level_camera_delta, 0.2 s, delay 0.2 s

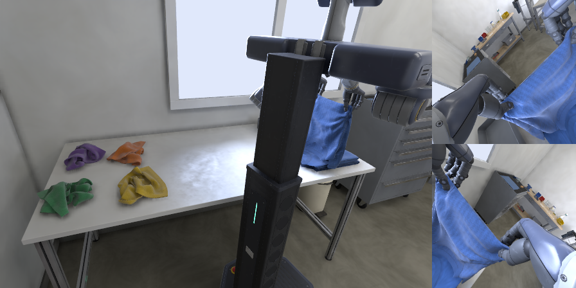R 661 352 1126, 8 100 6, 77 -10 63, 3, tips 10 32 125, 22 50 126, 4 52 127, -12 47 122, -28 48 109. L 590 350 1323, 10 100 2, -99 10 -9, 0, tips 23 -36 125, 22 -53 127, 5 -49 126, -11 -43 120, -27 -49 109. Base. Camera 1491, 2 46 89, 100 -4 0

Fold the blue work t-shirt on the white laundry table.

R501462500500500500497t512546475i496474486m502483490r501494496l500500500 L500461501500500500500t499456474i496529485m500512493r500500500l500500500
